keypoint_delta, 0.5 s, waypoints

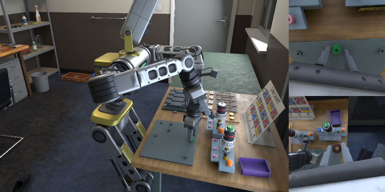R 226 423 760, 47 88 -3, -5 0 -100, 25. L 223 666 938, 0 100 0, -53 0 -85, 38. Base. Camera 703, -1 43 90, 100 2 0

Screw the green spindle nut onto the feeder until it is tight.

R500500500499500488501500512 L500514500 B500500500
